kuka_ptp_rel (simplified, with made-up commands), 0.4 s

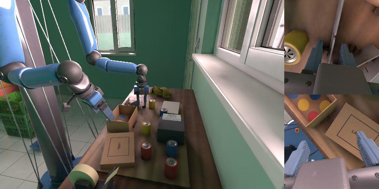R joints 12 -18 120 26 -92 -68, 370 -174 969, 24 40 -88, 86 -51 0, 94. L joints -1 4 81 5 -84 -76, 457 186 846, 1 -9 -100, -98 -22 1, 34. Torso joints 830. Base. Camera 643 -684 1282, -19 90 -38, 98 20 -1

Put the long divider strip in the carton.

L: PTP_REL {A1 0.02, A2 0.12, A3 -0.23, A4 0.02, A5 0.10, A6 -0.03}
L: GRIP(0.0)
